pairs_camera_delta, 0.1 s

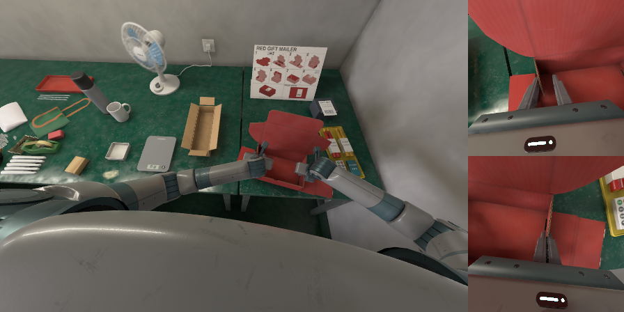R 346 90 868, 9 17 98, 96 25 -13, 2. L 134 -5 895, 19 -18 96, 96 25 -14, 35. Base. Camera 831, 0 -47 -88

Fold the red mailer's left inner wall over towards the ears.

R: position x=+1 y=+6 z=+8 rotation rx=+0.7 ry=+0.1 rz=+0.0 grip=-2 | L: position x=-13 y=-6 z=+18 rotation rx=+7.1 ry=+1.2 rz=-0.6 grip=-7
